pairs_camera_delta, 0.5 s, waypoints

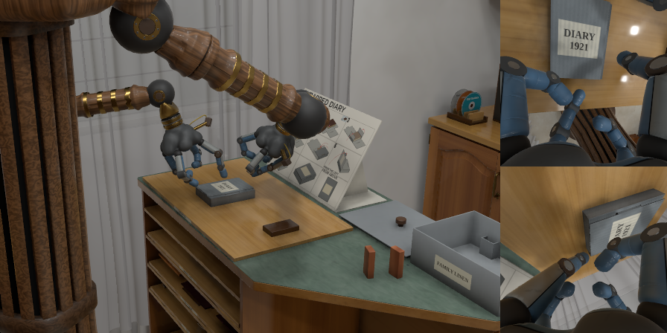R 15 16 2257, -47 71 53, -76 -63 17, 14, tips 0 0 179, 34 0 132, 0 34 131, -35 0 132. L -158 42 2169, 35 89 28, 92 -28 -28, 73, tips 0 84 179, 34 0 132, 1 -8 178, -35 0 132. Base. Camera 902, 0 -93 -36

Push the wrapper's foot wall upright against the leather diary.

R: position x=+1 y=-16 z=-5 rotation rx=-0.1 ry=-0.1 rz=+0.1 grip=+1 thumb thumb_x=+0 thumb_y=+0 thumb_z=+0 index index_x=+0 index_y=+0 index_z=+0 middle middle_x=+0 middle_y=+0 middle_z=+1 ring ring_x=+0 ring_y=+0 ring_z=+0 | L: position x=+1 y=-15 z=-6 rotation rx=-0.2 ry=+0.0 rz=+0.2 grip=+2 thumb thumb_x=+0 thumb_y=+0 thumb_z=+0 index index_x=+0 index_y=+0 index_z=+0 middle middle_x=-1 middle_y=-2 middle_z=+1 ring ring_x=+0 ring_y=+0 ring_z=+0 | base forward=+0 left=+0 turn_left=+0.0
